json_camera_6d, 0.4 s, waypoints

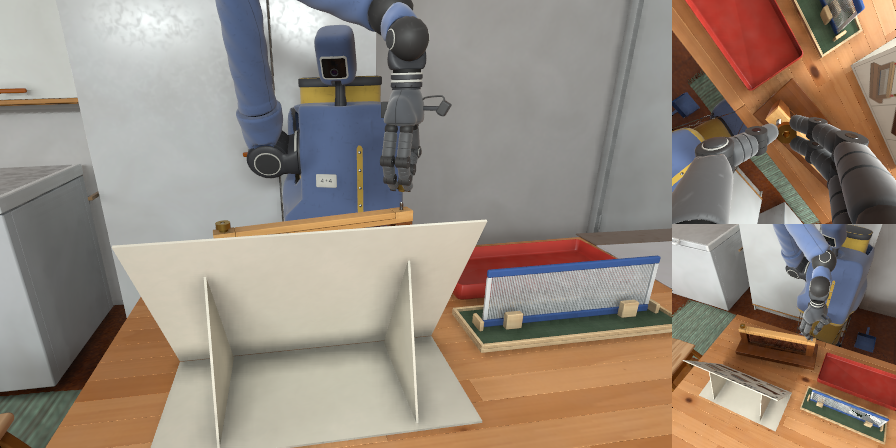R 140 -93 850, 3 94 34, -48 31 -82, 14, tips 0 -19 176, 15 16 178, -15 19 178. Base. Camera 1283, -2 -94 -33
{"arm": {"position": [0.140, -0.093, 0.850], "rotation": [0.879, 0.137, -0.456, -0.475, 0.310, -0.824], "gripper": 0.014, "thumb": [0.000, -0.019, 0.176], "index": [0.015, 0.016, 0.178], "middle": [-0.015, 0.019, 0.178]}, "base": [0.000, 0.000, 0.000]}

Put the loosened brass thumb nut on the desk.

{"arm": {"position": [0.140, -0.078, 0.795], "rotation": [0.353, 0.314, -0.882, -0.936, 0.137, -0.325], "gripper": 0.001, "thumb": [0.000, -0.007, 0.171], "index": [0.015, 0.009, 0.175], "middle": [-0.015, 0.008, 0.174]}, "base": [0.000, 0.000, 0.000]}
